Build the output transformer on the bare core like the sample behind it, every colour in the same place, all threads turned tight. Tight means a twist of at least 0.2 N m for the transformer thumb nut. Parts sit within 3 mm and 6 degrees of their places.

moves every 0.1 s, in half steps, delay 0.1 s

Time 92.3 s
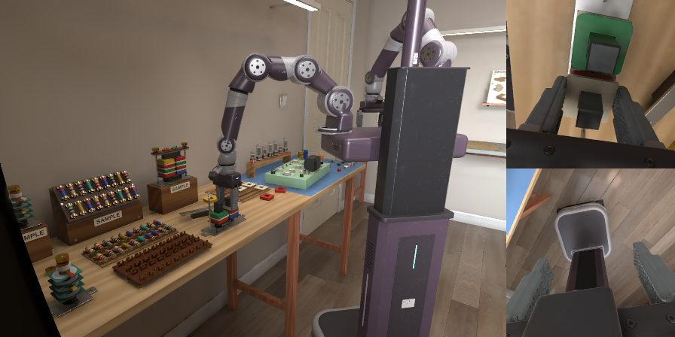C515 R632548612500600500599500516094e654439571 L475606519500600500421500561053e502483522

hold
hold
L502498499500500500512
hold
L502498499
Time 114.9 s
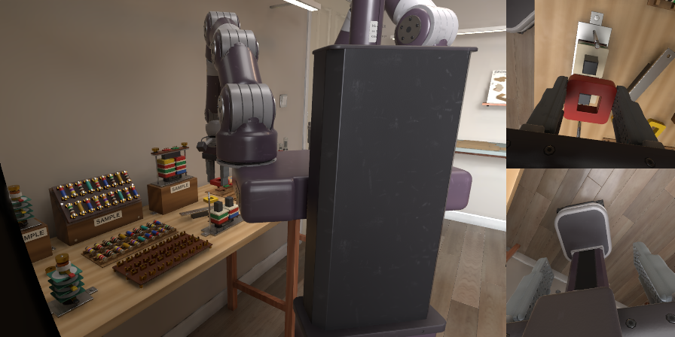C515 R558548494500600500599500515094e578439452 L469579510500600500420500560051e479462474

L501496497
hold
L501500497
L499514494
L498530492
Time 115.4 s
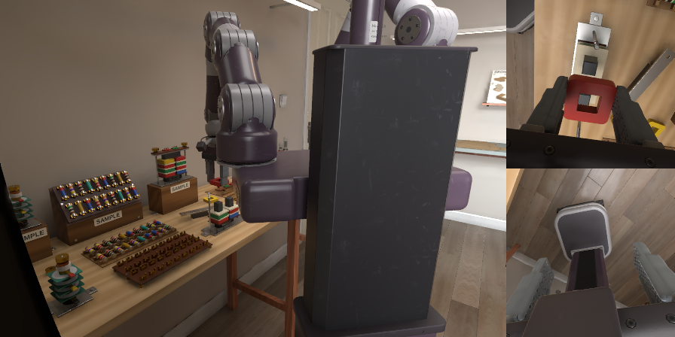C515 R558548494500600500599500515094e578439452 L469579510500600500420500560051e479462474

L496544488502500499500
L496552487
L496548491
L497538495
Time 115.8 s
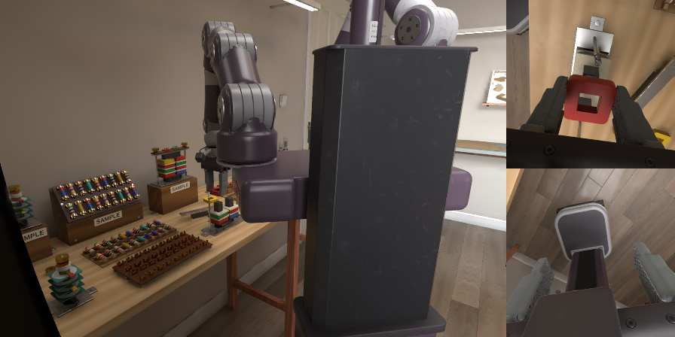C515 R558548494500600500599500515094e578439452 L468589508500600500420500560051e477468478

L500526496
L503520496
L502526499
L502536499
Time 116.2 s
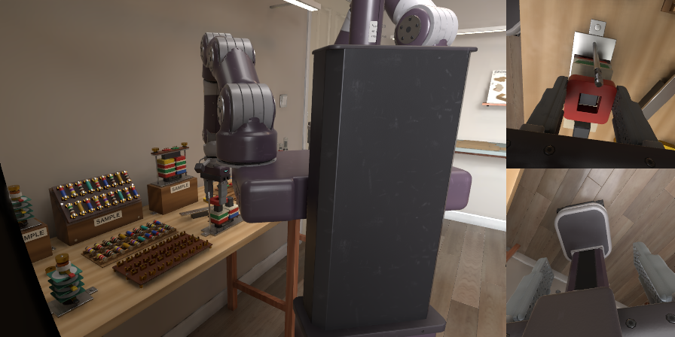C515 R558548494500600500599500515094e578439452 L467596507500600500420500560051e475474480

L502530499
L502520499
L501508497
L501500497
